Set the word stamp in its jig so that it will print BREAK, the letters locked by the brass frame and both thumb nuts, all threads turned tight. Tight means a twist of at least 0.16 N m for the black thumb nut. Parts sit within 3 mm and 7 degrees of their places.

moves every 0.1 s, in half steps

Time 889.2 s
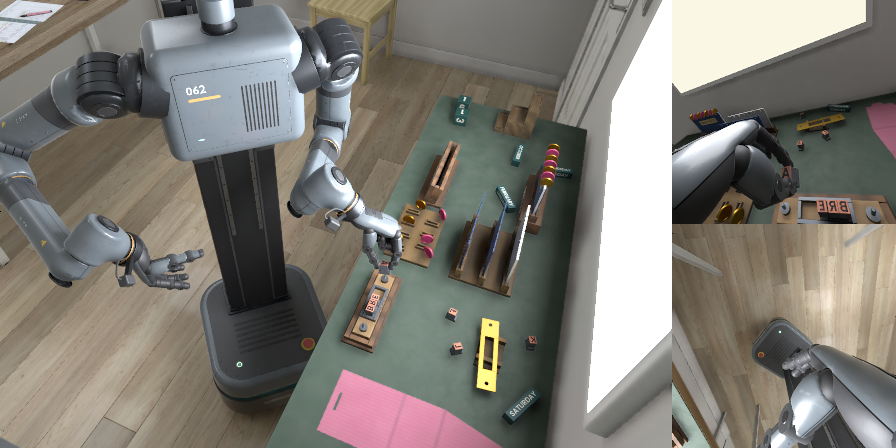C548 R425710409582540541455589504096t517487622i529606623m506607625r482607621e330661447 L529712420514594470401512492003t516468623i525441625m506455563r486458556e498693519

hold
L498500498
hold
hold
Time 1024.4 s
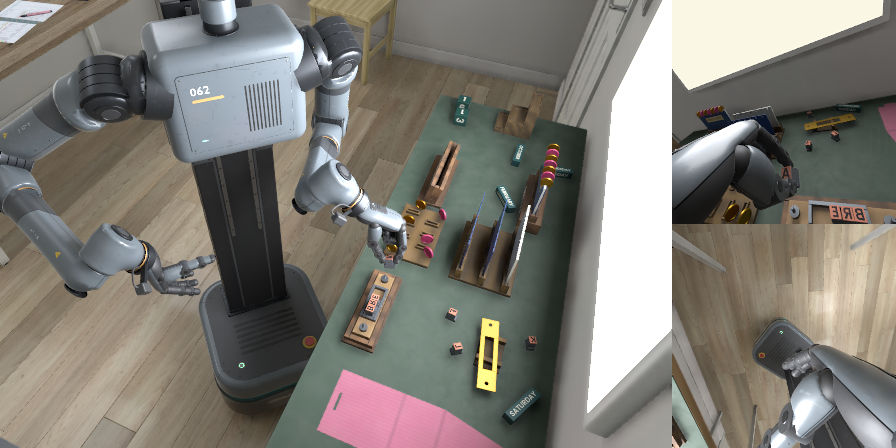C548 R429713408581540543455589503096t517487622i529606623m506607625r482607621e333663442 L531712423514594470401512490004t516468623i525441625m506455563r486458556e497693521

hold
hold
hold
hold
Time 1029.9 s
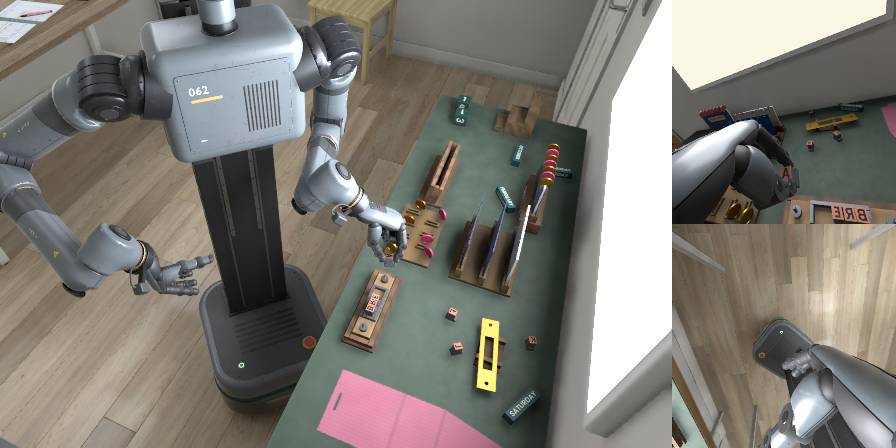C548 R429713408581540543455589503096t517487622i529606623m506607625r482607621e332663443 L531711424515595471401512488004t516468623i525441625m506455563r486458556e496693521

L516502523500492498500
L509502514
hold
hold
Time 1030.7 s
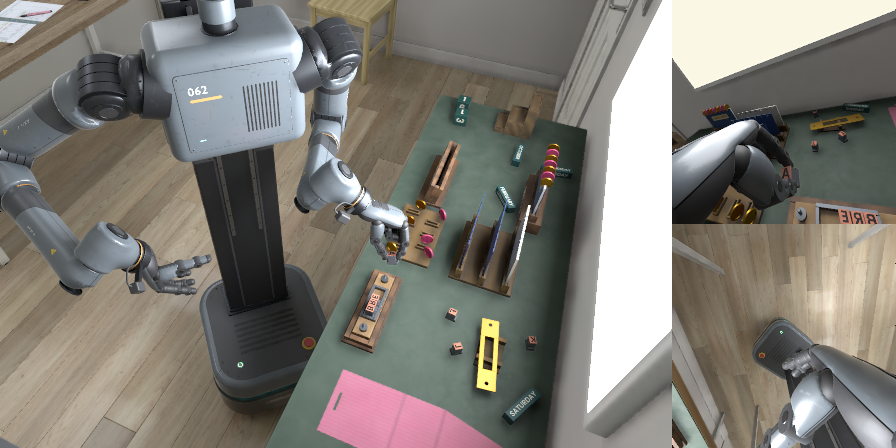C548 R426713409583540540455589505096t517487622i529606623m506607625r482607621e331663445 L532712424515594471401512488003t516468623i525441625m506455563r486458556e496692523

R498500500 L498500498 B500500449
B500500449
R498500500 B500500460
B500500479
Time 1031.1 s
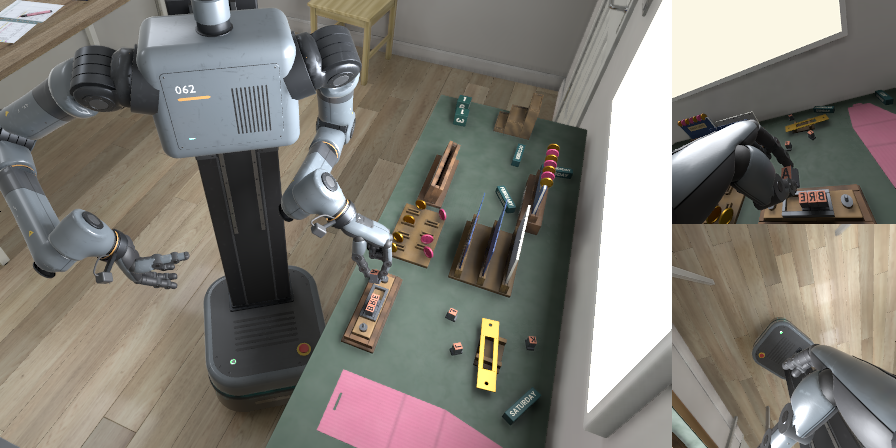C548 R415713412587540528456589511096t517487622i529606623m506607625r482607621e327663461 L522712412511594469401513502004t516468623i525441625m506455563r486458556e501692514

L502500502
R504500499
L502500502
hold
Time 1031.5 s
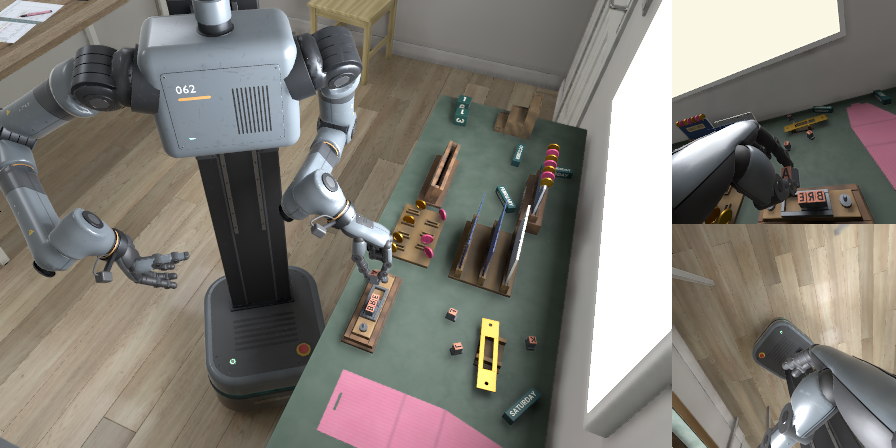C548 R416713412587540528456589511096t517487622i529606623m506607625r482607621e327663462 L522712412511594469401513502004t516468623i525441625m506455563r486458556e501692514

hold
hold
L500500498
L492498492500504500500
L484496483500506502500
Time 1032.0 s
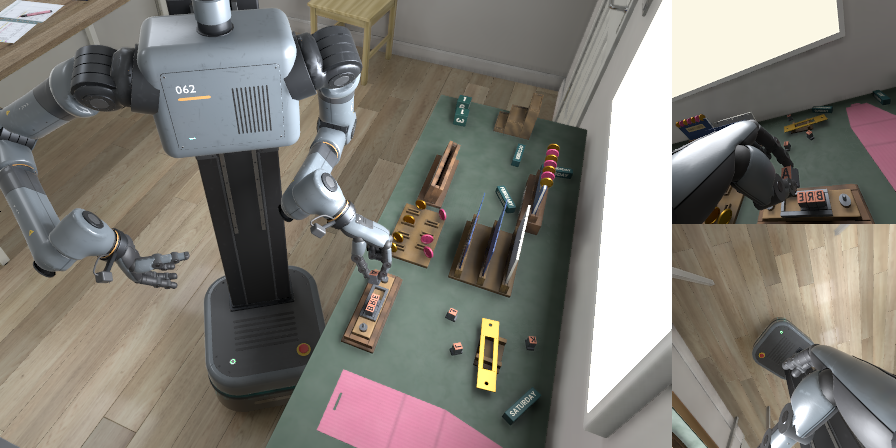C548 R416713412587540528456589511096t517487622i529606623m506607625r482607621e327663462 L522712412511594469401513503004t516468623i525441625m506455563r486458556e501692514

L481500480500508502500
L481502480500508500500
L489502486
hold
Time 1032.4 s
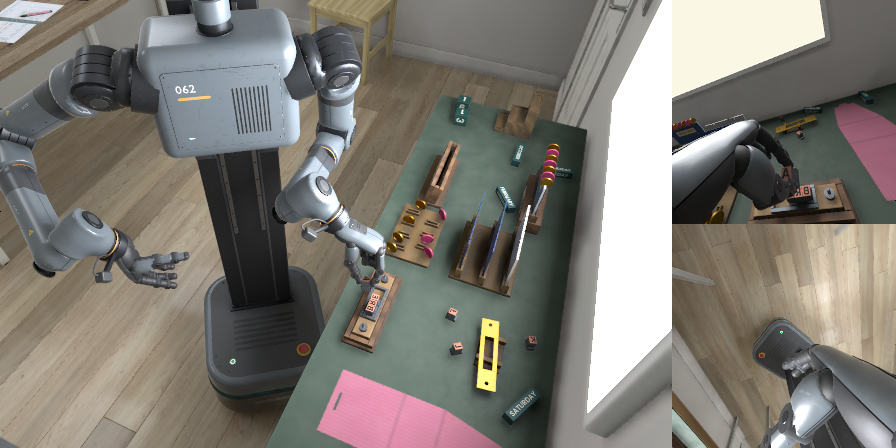C548 R416713412587540528456589511096t517487622i529606623m506607625r482607621e327663462 L518712408509594469401512508004t516468623i525441625m506455563r486458556e501694510

L500500500498500500500
hold
hold
B500500502
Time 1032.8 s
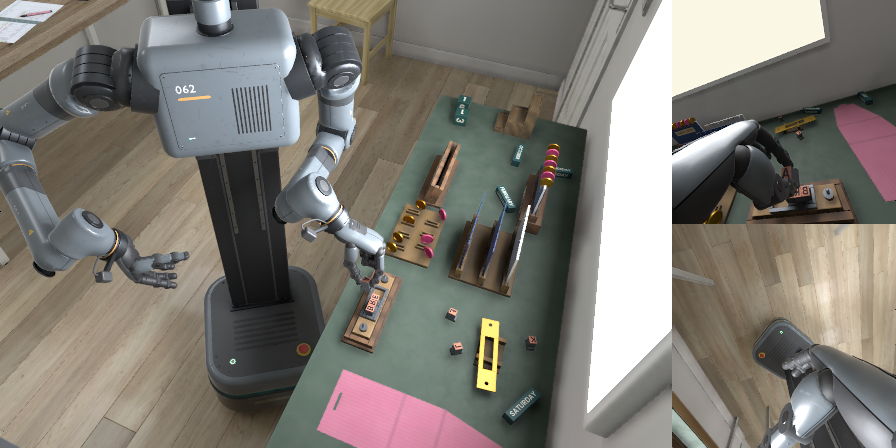C548 R416713412587540528456589511096t517487622i529606623m506607625r482607621e327663462 L518712408509594468401512508004t516468623i525441625m506455563r486458556e501693510

B500500512
B500500529
R502500500 L502500502 B500500546
B500500553
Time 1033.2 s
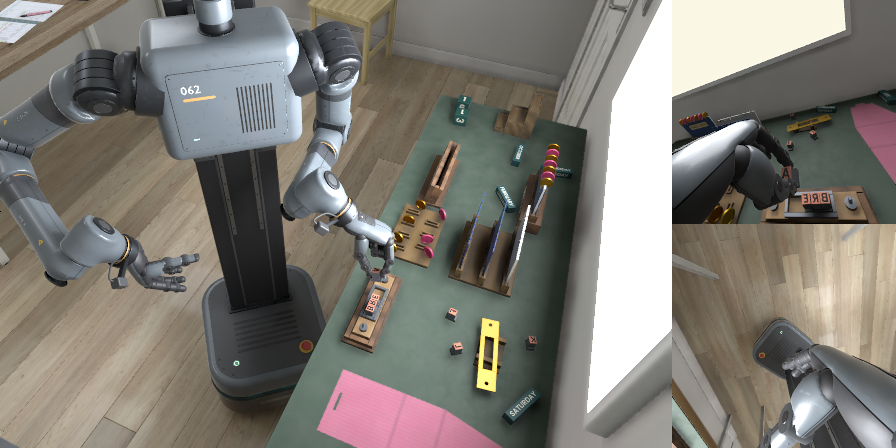C548 R423713409584540536455589507096t517487622i529606623m506607625r482607621e329663453 L525712416512594469401512498004t516468623i525441625m506455563r486458556e499693515

B500500548
B500500532
B500500512
hold
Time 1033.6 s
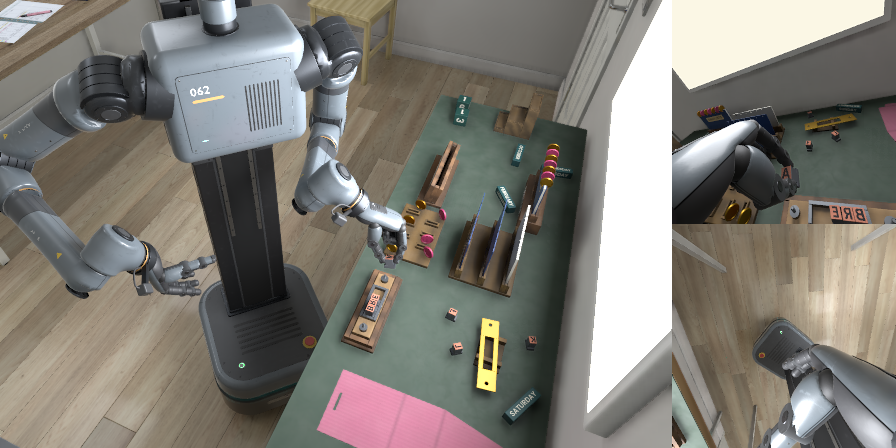C548 R430713408581540544454589503096t517487622i529606623m506607625r482607621e333663441 L531712423515594470401512490004t516468623i525441625m506455563r486458556e495693521

hold
hold
hold
L500500500
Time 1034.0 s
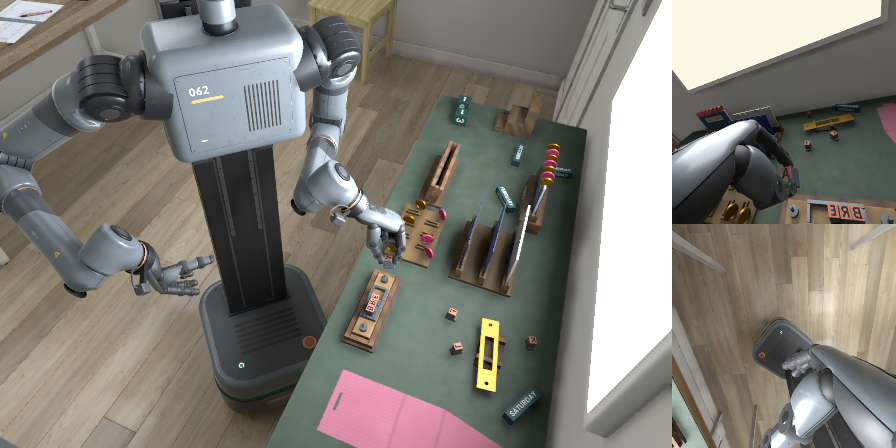C548 R429713408581540543455589503096t517487622i529606623m506607625r482607621e332663442 L530712422515594470401512490004t516468623i525441625m506455563r486458556e495693521

hold
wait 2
L502500502
L507498511500496500500
L513496520502494502500
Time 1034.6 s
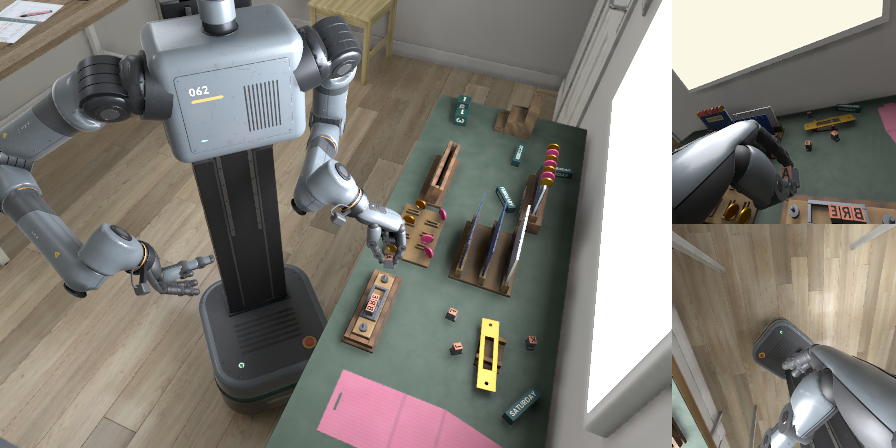C548 R429713408581540543455589503096t517487622i529606623m506607625r482607621e332663442 L531712423515594470401512489004t516468623i525441625m506455563r486458556e495693521

L516500523502494500500
L513504522500492498500
L509502512
hold
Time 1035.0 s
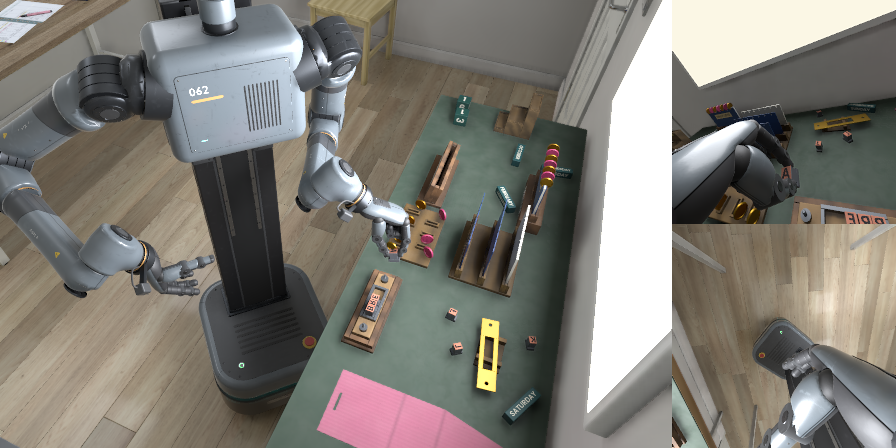C548 R429713408581540543455589503096t517487622i529606623m506607625r482607621e332663442 L534712428517594471402512484004t516468623i525441625m506455563r486458556e494692524

L500500500
hold
B500500498
B500500488
B500500471
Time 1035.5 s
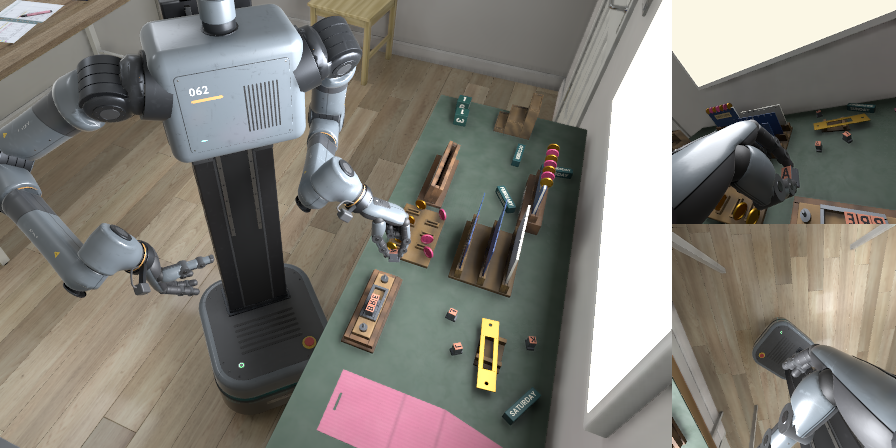C548 R428713408581540542455589504096t517487622i529606623m506607625r482607621e332663443 L533712427516594471402512485003t516468623i525441625m506455563r486458556e495692524

R498500500 B500500454
L498498498 B500500447
B500500452
B500500468
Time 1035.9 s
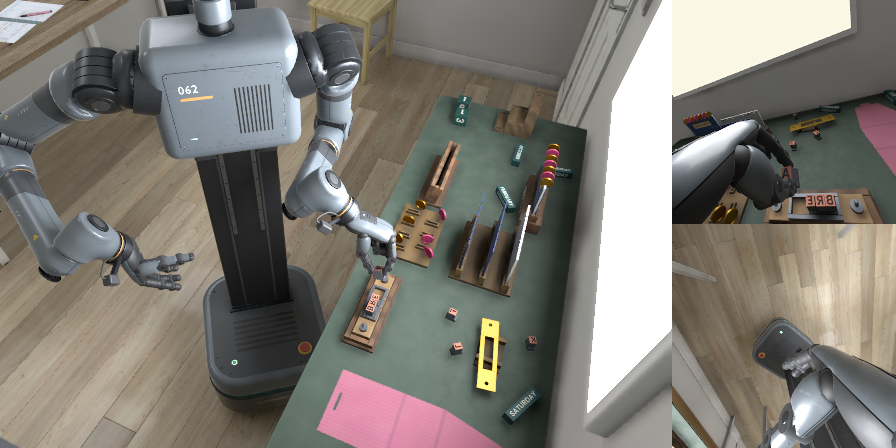C548 R417713411587540530456589510096t517487622i529606623m506607625r482607621e327663460 L523712414512594469401513500004t516468623i525441625m506455563r486458556e500692515

hold
R504500499 L504502501
hold
hold
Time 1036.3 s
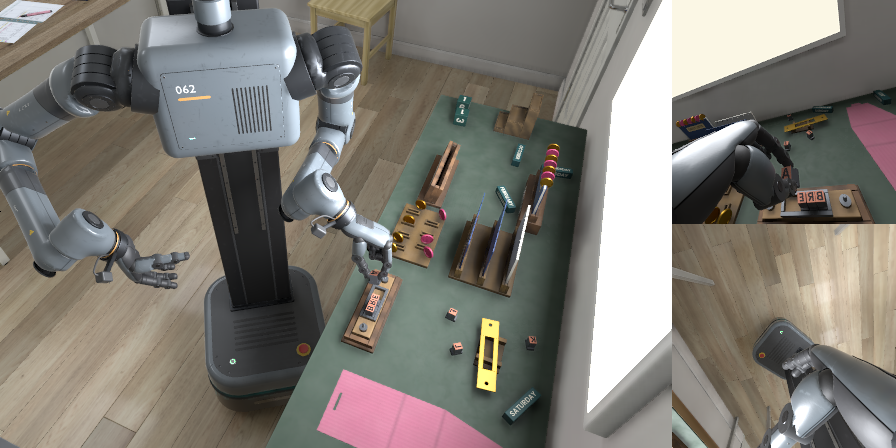C548 R416713411587540528456589511096t517487622i529606623m506607625r482607621e327663462 L522712412511594469401512502004t516468623i525441625m506455563r486458556e500692514

hold
hold
hold
L500500498
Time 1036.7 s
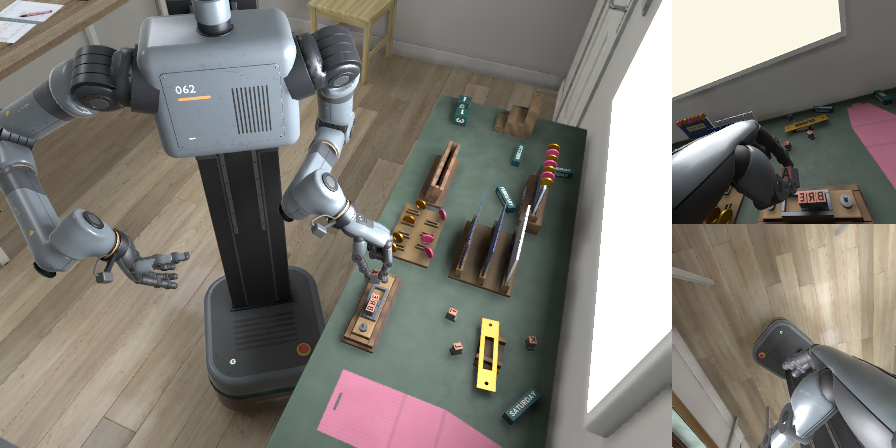C548 R416713411587540528456589511096t517487622i529606623m506607625r482607621e327663462 L522712412511594469401512502004t516468623i525441625m506455563r486458556e500692514

L492498492500504500500
L484496483500506502500
L481500480500508502500e515510478
L481502480500508500500e521508483
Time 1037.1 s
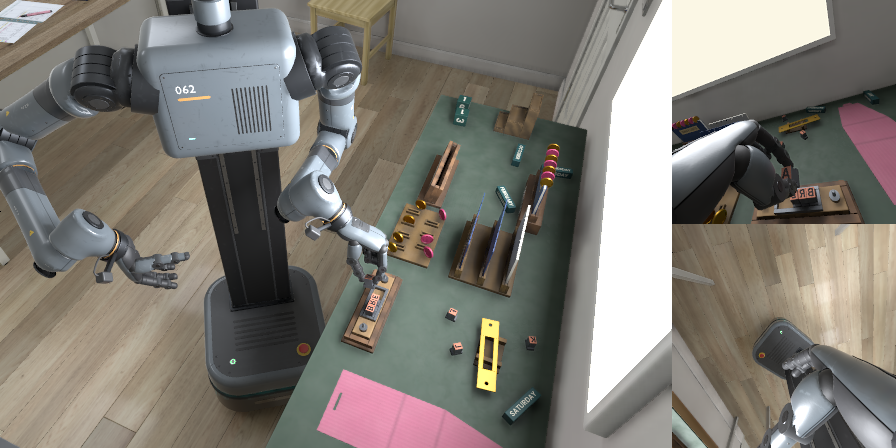C548 R416713411587540528456589511096t517487622i529606623m506607625r482607621e327663462 L519712409509594468401512507004t516468623i525441625m506455563r486458556e502693511

L489502488
hold
hold
hold
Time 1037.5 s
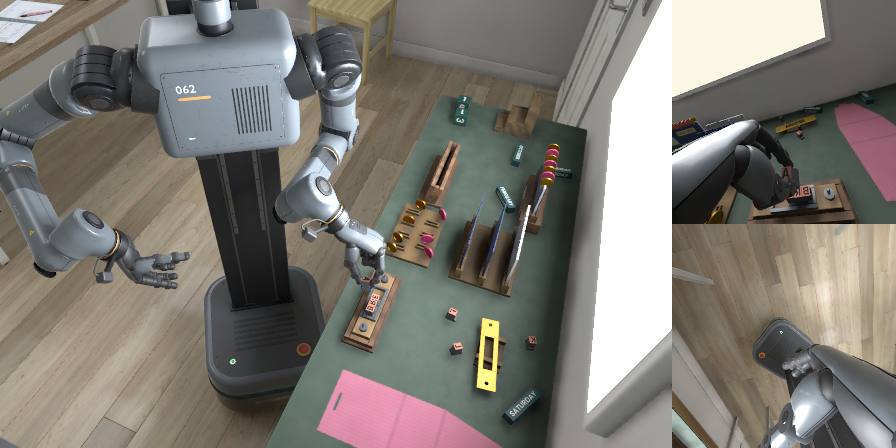C548 R416713412587540528456589511096t517487622i529606623m506607625r482607621e327663462 L518712408509594468401512507004t516468623i525441625m506455563r486458556e503694510

L500500498 B500500506
B500500520
L502500502 B500500538
B500500551
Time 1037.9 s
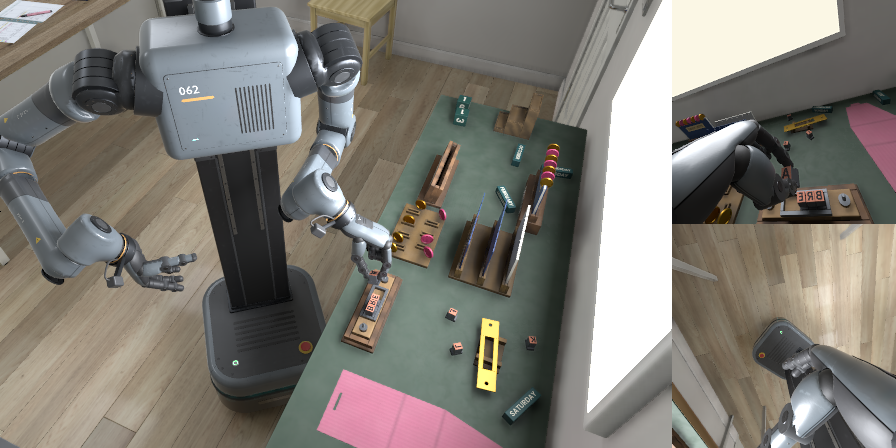C548 R421713410585540535455589508096t517487622i529606623m506607625r482607621e328663456 L524712414512594469401512500004t516468623i525441625m506455563r486458556e501694513

R504500499 B500500552
B500500540
B500500521
R496500501
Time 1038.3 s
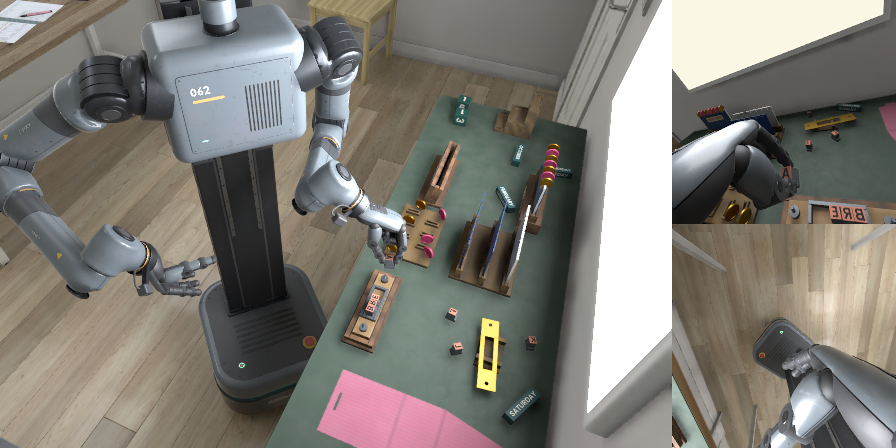C548 R430713408581540544454589503096t517487622i529606623m506607625r482607621e333664441 L531712423514594470401512490004t516468623i525441625m506455563r486458556e497694521

L496498499
L498500498
hold
hold
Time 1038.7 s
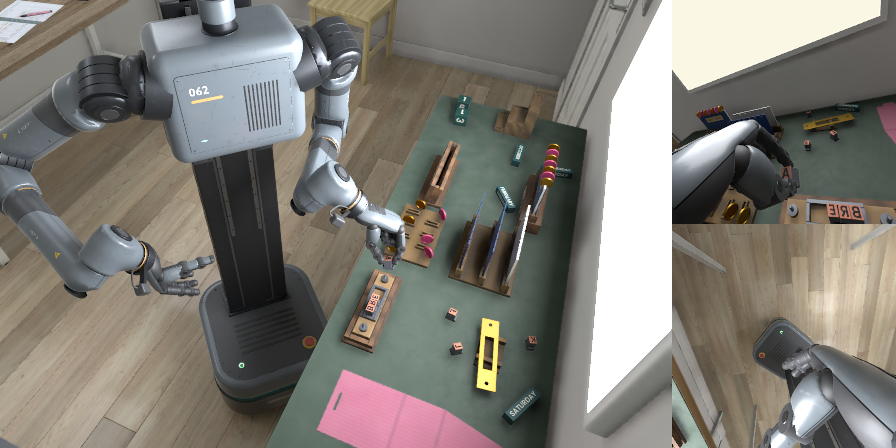C548 R429713408581540543455589503096t517487622i529606623m506607625r482607621e332663442 L530712422514594470401512490004t516468623i525441625m506455563r486458556e497694520

hold
hold
L507498511500496500500
L513496520500494500500
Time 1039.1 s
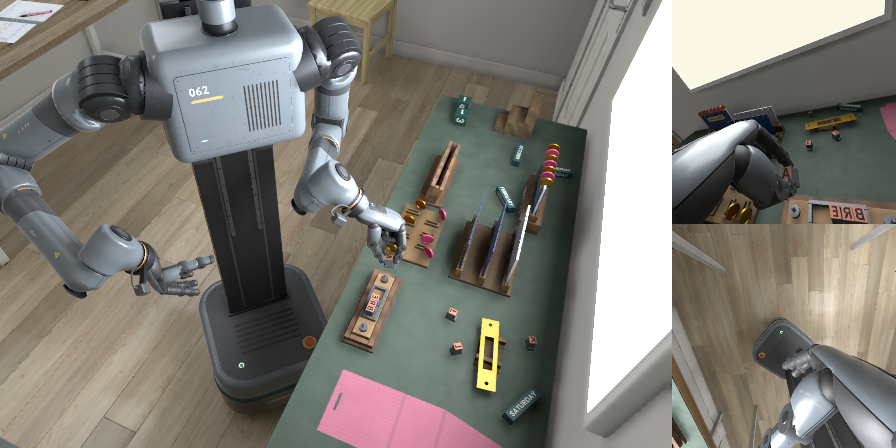C548 R429713408581540543455589503096t517487622i529606623m506607625r482607621e332663442 L531712424515594471401512488004t516468623i525441625m506455563r486458556e497693521

L516498523500494500500
L514502524500492498500t504483495i499514495
L507502515
hold
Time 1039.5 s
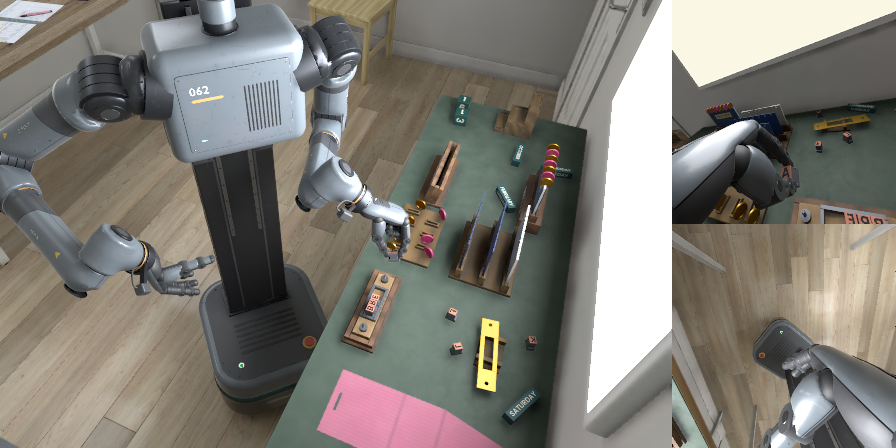C548 R429713408581540543455589503096t517487622i529606623m506607625r482607621e332663442 L534712427517594471402513484003t517468623i525440625m506455563r486458556e496692524

hold
B500500499
B500500489
B500500471
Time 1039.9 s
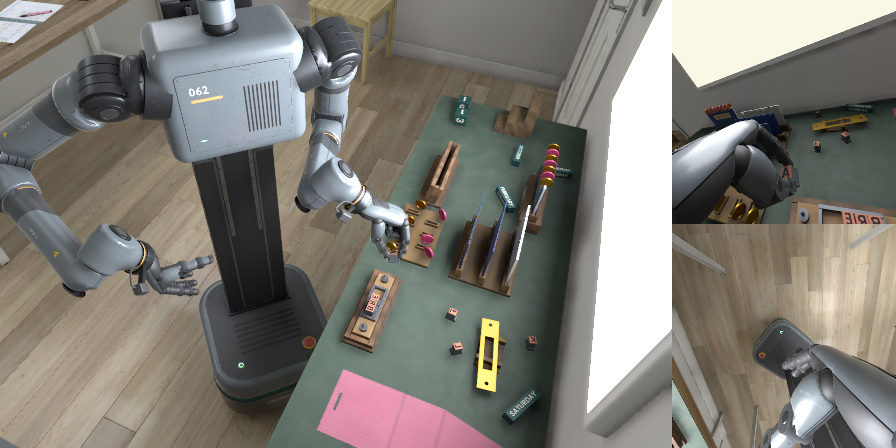C548 R428713408582540542455589504096t517487622i529606623m506607625r482607621e332663443 L533712426516594471402513486003t517467623i525440625m506455563r486458556e496692524

R498500500 B500500454
B500500447
L498500498 B500500453
B500500468
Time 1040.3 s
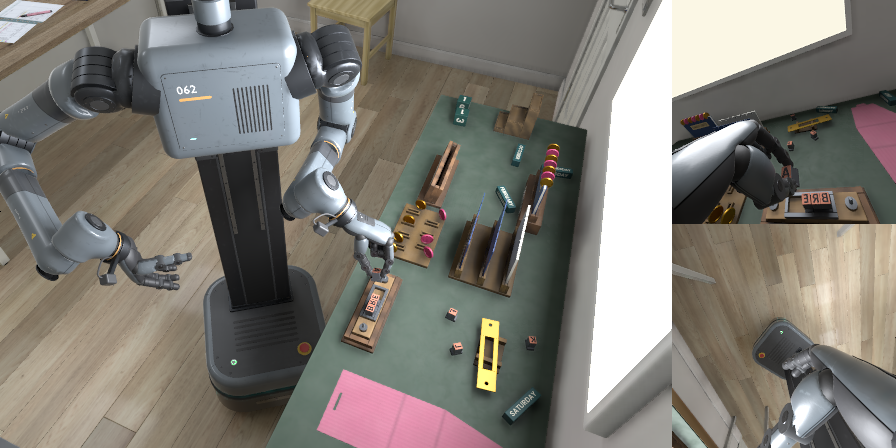C548 R416713411587540529456589511096t517487622i529606623m506607625r482607621e327663459 L522712413512594469401513501003t517467623i525440625m506455563r486458556e501692515

L502500502
hold
hold
R502500500 L502500500
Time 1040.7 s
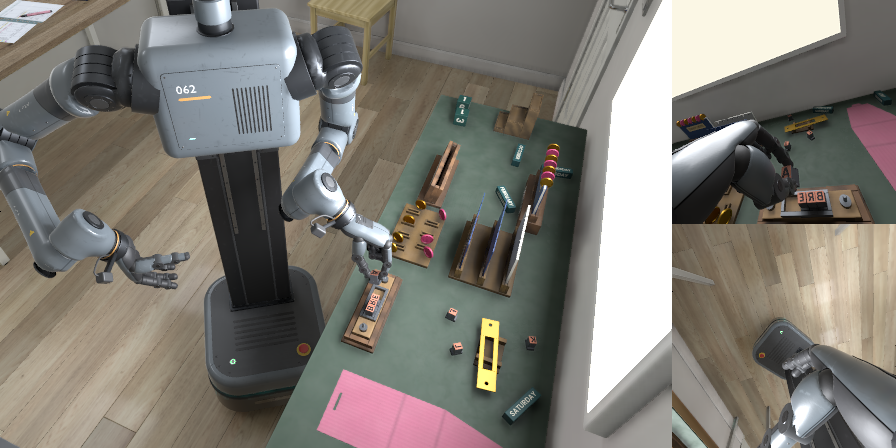C548 R416713411587540528456589511096t517487622i529606623m506607625r482607621e327663462 L522712412512594468401513502003t517467623i525440625m506455563r486458556e502692514

L500500500
hold
hold
L500500498
L492498492500504502500
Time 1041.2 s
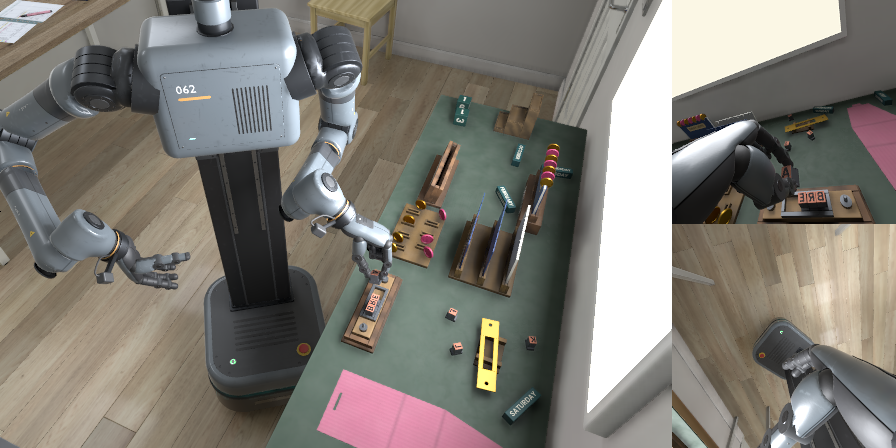C548 R416713411587540528456589511096t517487622i529606623m506607625r482607621e327663461 L522712412512594468401513501003t517467623i525440625m506455563r486458556e502692514

L484496483502506502500
L481498478502508500500
L481502480498508500500i499516493
L489504488
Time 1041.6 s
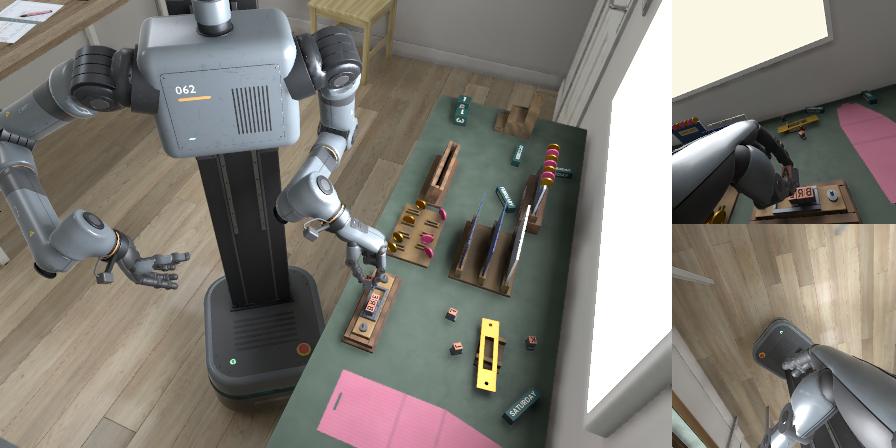C548 R416713411587540528456589511096t517487622i529606623m506607625r482607621e327663461 L518712408509594468401512507003t517467623i525440625m506455563r486458556e502694510

hold
hold
hold
B500500502
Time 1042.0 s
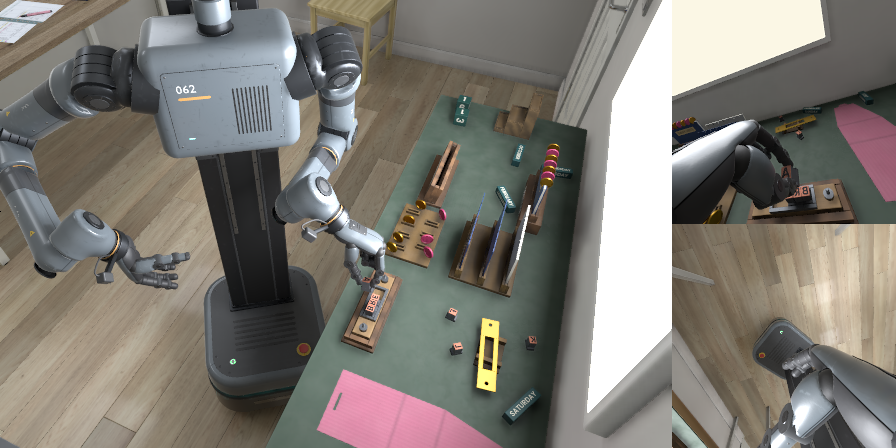C548 R416713411587540528456589511096t517487622i529606623m506607625r482607621e327663461 L518712407509594468401512507003t517468623i525440625m506455563r486458556e502694510

B500500512
B500500529
R502500500 L502500502 B500500546
B500500553
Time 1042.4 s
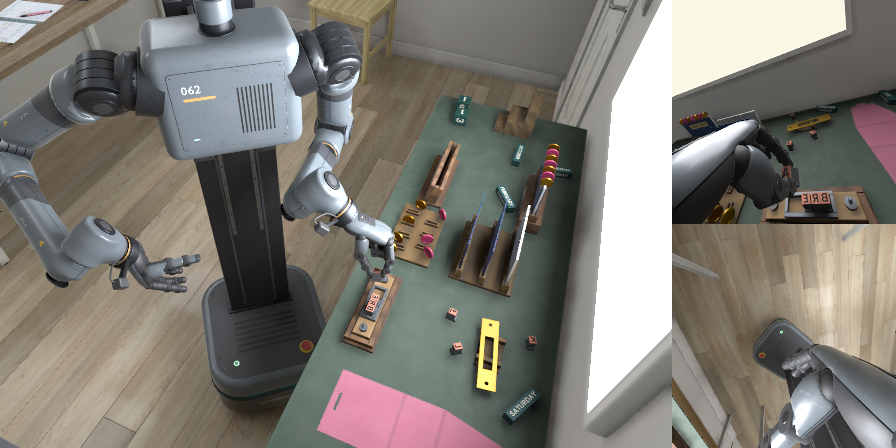C548 R423713409584540537455589507096t517487622i529606623m506607625r482607621e329663453 L525712416512594469401512498003t517468623i525440625m506455563r486458556e500694515

B500500547
B500500531
L498498500 B500500512
L496498499
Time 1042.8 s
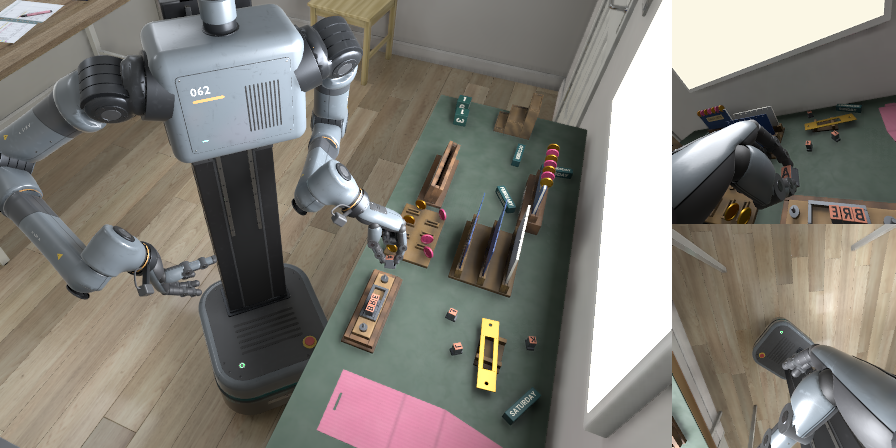C548 R430713408581540544454589503096t517487622i529606623m506607625r482607621e333664441 L531712423515594470401512489003t517468623i525440625m506455563r486458556e496694521

hold
hold
hold
hold
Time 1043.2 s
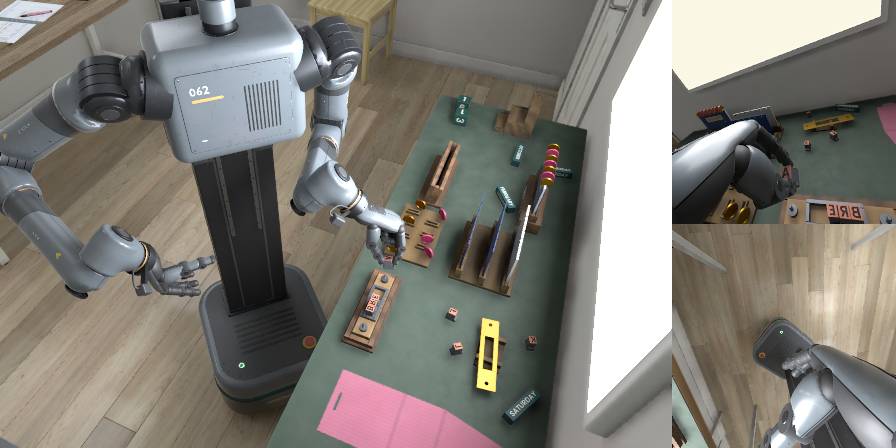C548 R430713408581540543455589503096t517487622i529606623m506607625r482607621e333664442 L530712422514594470401512490003t517468623i525440625m506455563r486458556e496694520

hold
L506498509500498500500
L513496520502494500500
L516498525502492500500
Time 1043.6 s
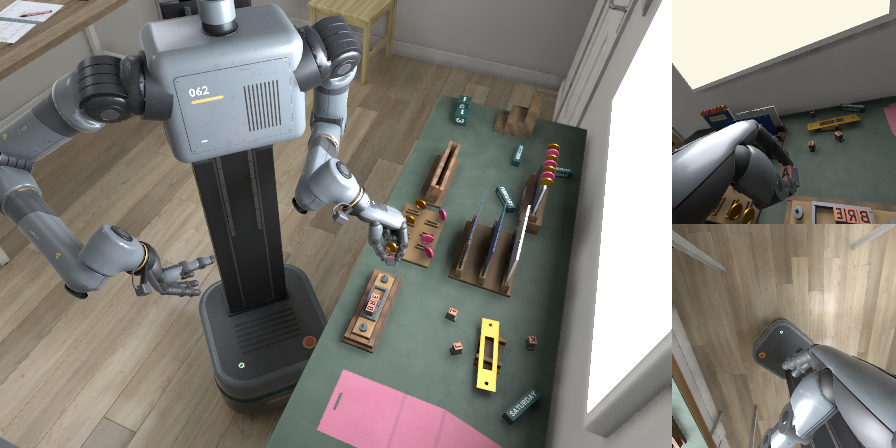C548 R429713408581540543455589503096t517487622i529606623m506607625r482607621e333664442 L532711425515594471402512487003t517468623i525440625m506455563r486458556e496693521

L516504523500492500500
L509504514
hold
hold
hold
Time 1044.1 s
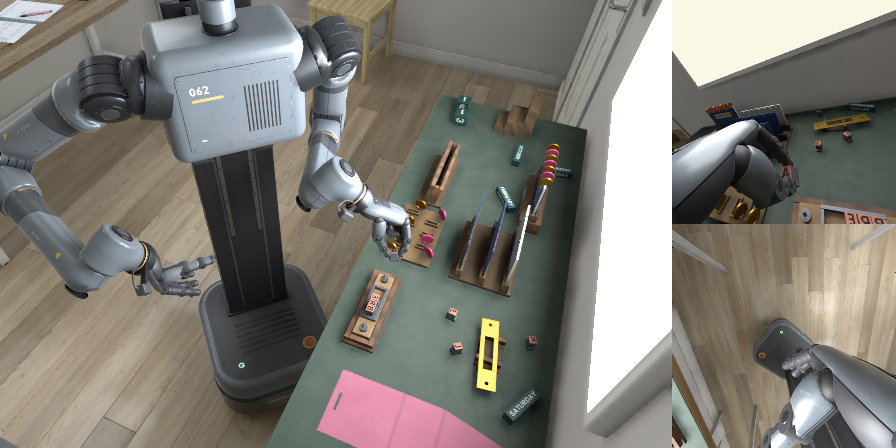C548 R429713408581540543455589503096t517487622i529606623m506607625r482607621e333664442 L534712427516594471402512485003t517468623i525440625m506455563r486458556e495692524

B500500495
B500500481
B500500462
R498500500 L498498498 B500500449
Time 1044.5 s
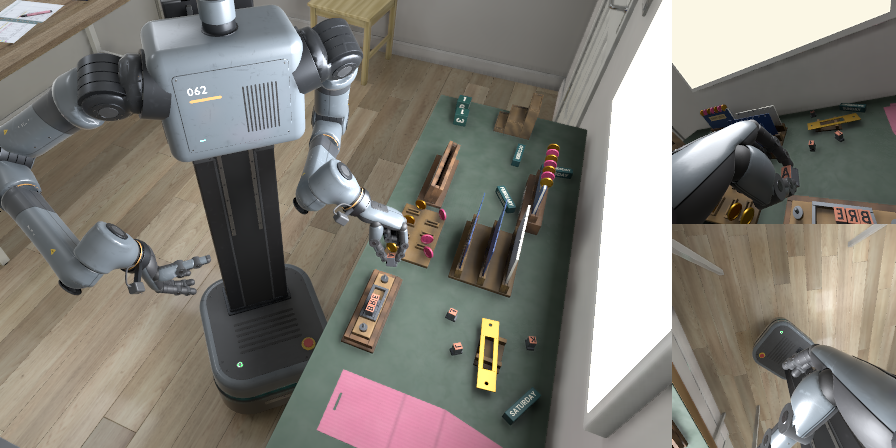C548 R426713409583540539455589506096t517487622i529606623m506607625r482607621e331664447 L531712422514594470401512490003t517468623i525440625m506455563r486458556e497692521

B500500448
R498500500 B500500459
B500500479
L502502502
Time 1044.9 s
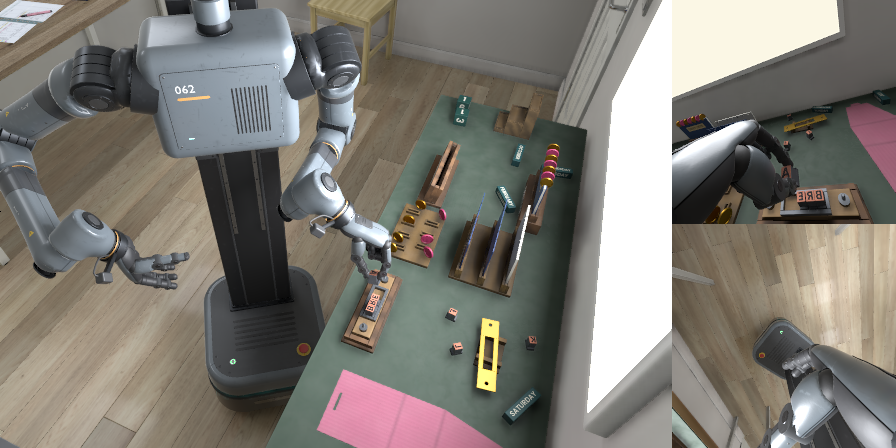C548 R416713411587540528456589511096t517487622i529606623m506607625r482607621e327663462 L521712412511594469401512502003t517468623i525440625m506455563r486458556e501692513

R504500499
L502500502
hold
hold
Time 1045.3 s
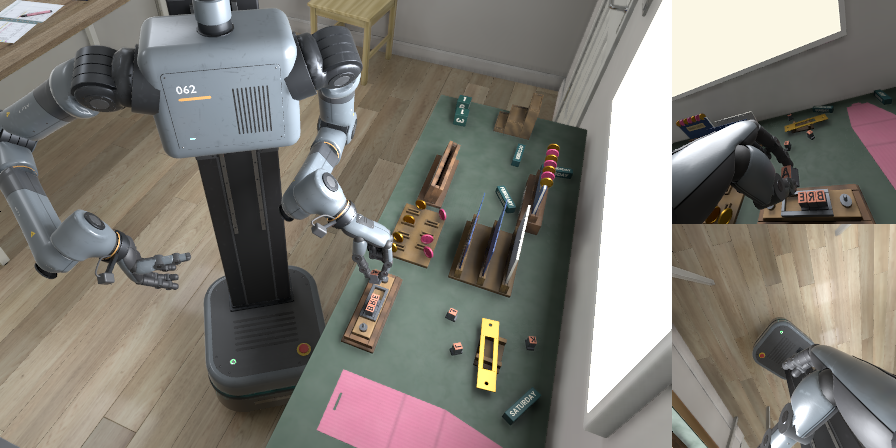C548 R416713411587540529456589511096t517487622i529606623m506607625r482607621e327664461 L522712412511594469401512502003t517468623i525440625m506455563r486458556e501692514

hold
hold
L492498492500504500500
L483496481500506500500
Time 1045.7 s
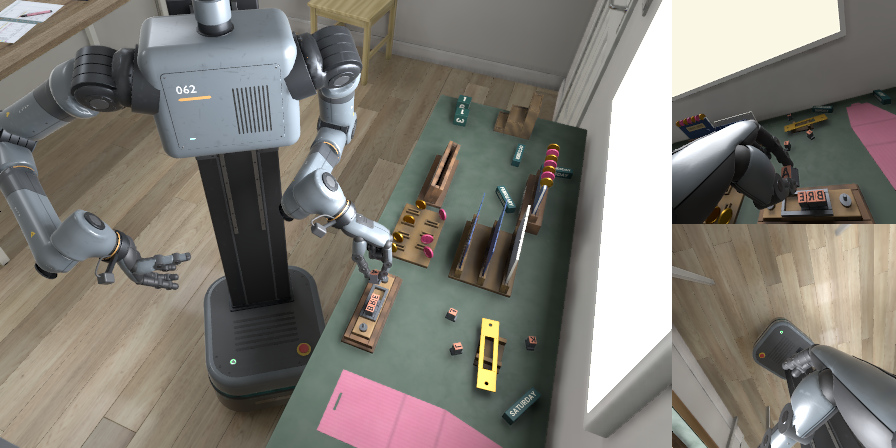C548 R417713411587540529456589511096t517487622i529606623m506607625r482607621e327664461 L522712412511594469401512503003t517468623i525440625m506455563r486458556e501692514

L481498478500508500500
L481502480500508500500
L489504488
hold
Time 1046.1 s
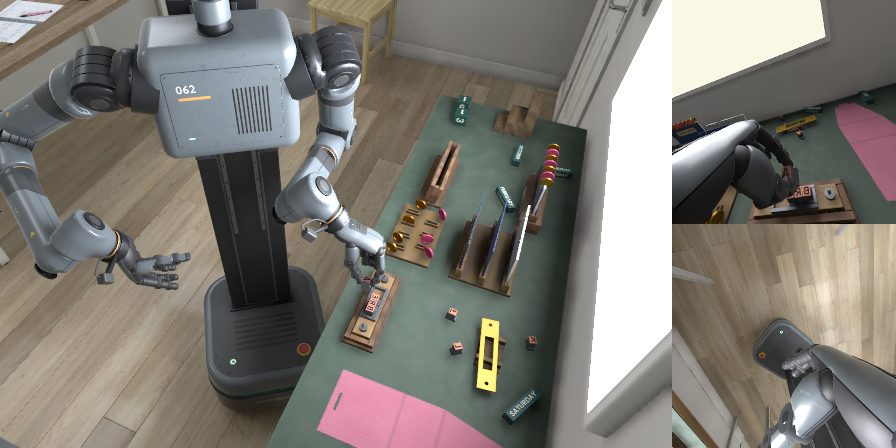C548 R416713411587540529456589511096t517487622i529606623m506607625r482607621e327664461 L518712408509594469401512507003t517468623i525440625m506455563r486458556e501694510

hold
hold
B500500505
B500500520
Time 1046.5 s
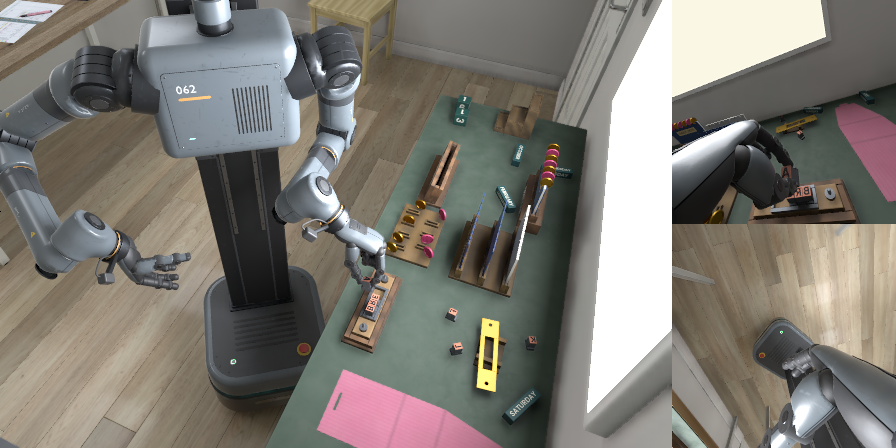C548 R417713411587540529456589511096t517487622i529606623m506607625r482607621e327664461 L519712408510594468401512507003t517468623i525440625m506455563r486458556e501694510

B500500538
B500500551
R504500499 B500500551
B500500540
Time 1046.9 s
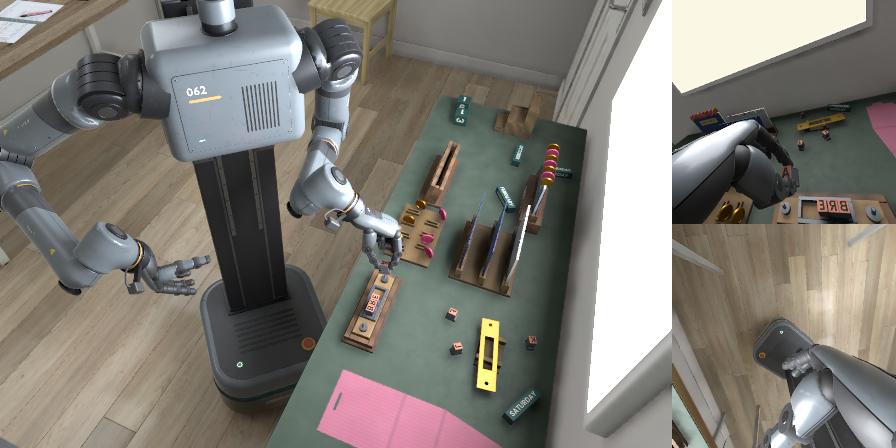C548 R428713408582540542455589504096t517487622i529606623m506607625r482607621e331664446 L529712420514594470401512492003t517468623i525440625m506455563r486458556e497694518

B500500521
hold
R496500501
hold
